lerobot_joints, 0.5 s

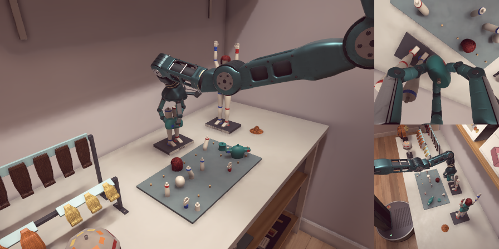R joints -7 63 36 -36 -96 -93, 674 20 156, 3 7 -100, -11 99 7, 40, tips 0 -27 152, 26 15 152, -24 14 151. Torso joints 637. Base. Camera -10 674 596, 61 -66 -44, -74 -67 -2
{"j1.pos": -7.2, "j2.pos": 62.7, "j3.pos": 36.3, "j4.pos": -36.2, "j5.pos": -96.1, "j6.pos": -93.0, "grip.pos": 27, "thumb_x.pos": 0.0, "thumb_y.pos": -27.4, "thumb_z.pos": 151.6, "index_x.pos": 25.6, "index_y.pos": 14.8, "index_z.pos": 151.7, "middle_x.pos": -24.4, "middle_y.pos": 14.1, "middle_z.pos": 151.2, "t1.pos": 636.8, "forward.pos": 0.0, "left.pos": 0.0, "turn_left.pos": 0.0}

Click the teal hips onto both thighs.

{"j1.pos": -5.5, "j2.pos": 67.2, "j3.pos": 38.9, "j4.pos": -36.8, "j5.pos": -96.1, "j6.pos": -103.4, "grip.pos": 17, "thumb_x.pos": 1.0, "thumb_y.pos": -18.4, "thumb_z.pos": 148.6, "index_x.pos": 9.7, "index_y.pos": 4.8, "index_z.pos": 144.7, "middle_x.pos": -10.4, "middle_y.pos": 13.1, "middle_z.pos": 147.2, "t1.pos": 636.8, "forward.pos": 0.0, "left.pos": 0.0, "turn_left.pos": 0.0}
